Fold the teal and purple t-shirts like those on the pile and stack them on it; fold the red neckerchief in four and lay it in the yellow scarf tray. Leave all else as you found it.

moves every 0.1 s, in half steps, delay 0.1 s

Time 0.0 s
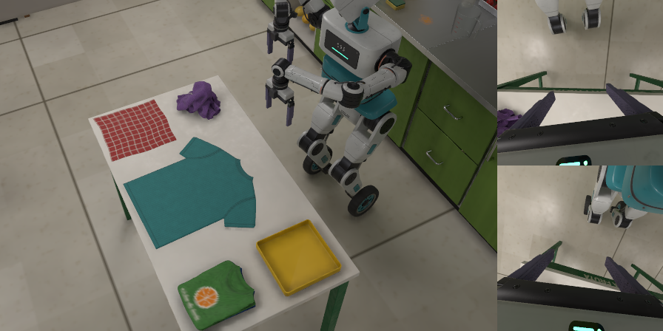C550 R535884733500600500560500420128e533801806 L532901660500600500560500420128e597836622

hold
B501500503
B503500510
B506500521
B509500532
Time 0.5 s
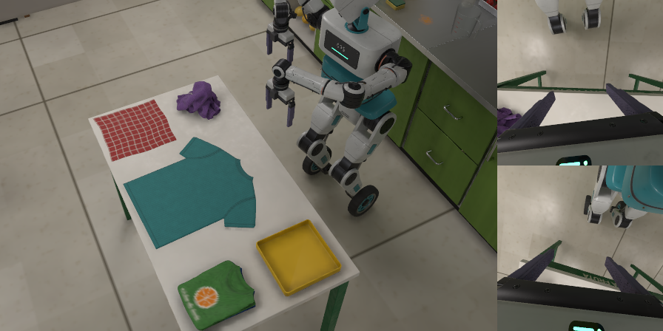C550 R534884730500600500562500421128e532801805 L533901657500600500562500421128e598836621

B512501542
R500500498 L500500498 B515501550
B517501557
L502500498 B519501564
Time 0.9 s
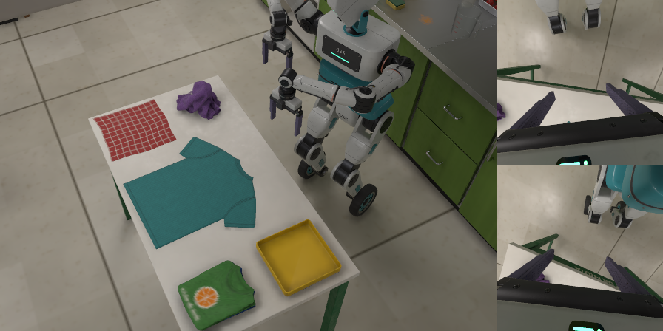C550 R531884714500600500572500431128e519801789 L539901641500600500572500431128e608836615

R500500498 B521501570
R500500498 B522501574
B522502577
B522502579
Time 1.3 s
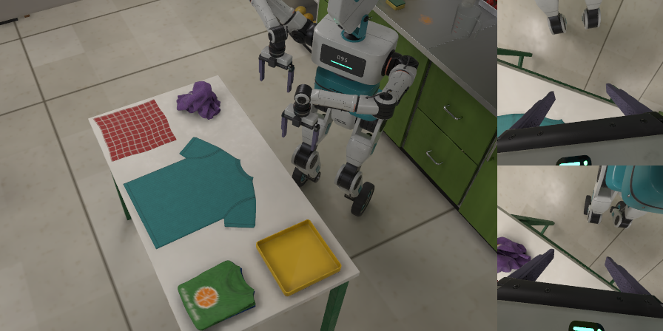C550 R529884686500600500585500448128e502801758 L554901618500600500585500448128e626836607

B523502578
B523501576
B522501574
L500500500 B520501570
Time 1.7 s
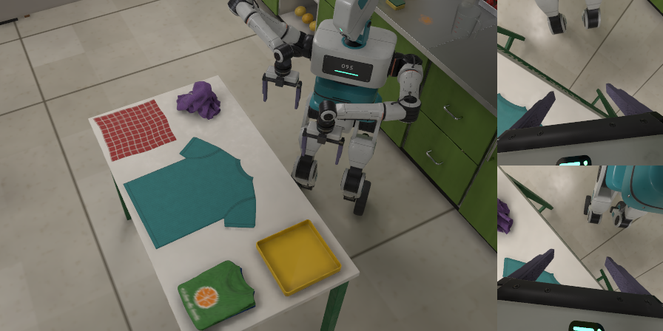C550 R535884657500600500595500470128e492801721 L575901596500600500595500470128e647836603

B518502563
B516501556
B514501549
B512500540
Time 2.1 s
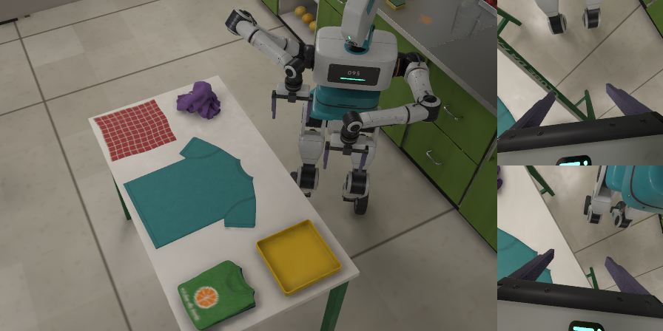C550 R544884636500600500599500488128e490801688 L595901583500600500599500488128e666836604

B509500530
L498500502 B506500520
R498500502 B503500510
L498500500 B502500499
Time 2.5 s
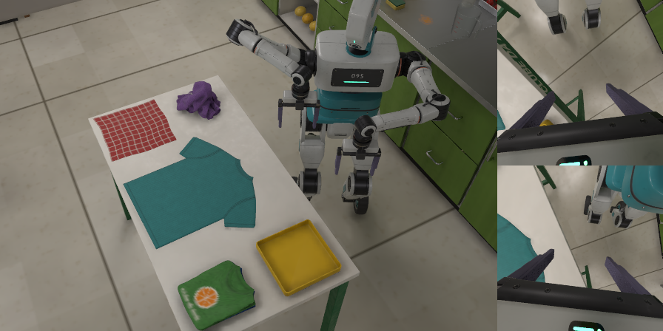C550 R550884627500600500600500496128e491801672 L604901579500600500600500496128e675836605

R498500502 L498500500 B504500489
B508500480
B512500472
R500500500 B516499463
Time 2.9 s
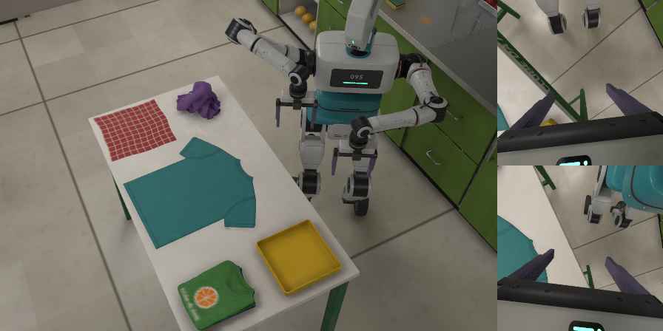C550 R546884627500600500600500492128e490801674 L599901577500600500600500492128e672836602

L498500500 B519499455
B522499447
B525499441
B528498435
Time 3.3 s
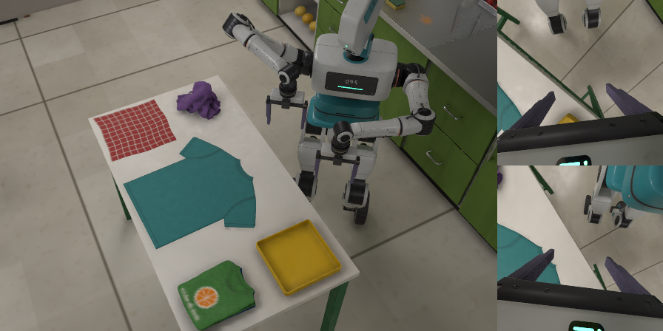C550 R536884629500600500597500478128e487801683 L581901571500600500597500478128e657836586

R498502500 B530498430
L498500500 B531498426
R500500502 B532498423
B533498421
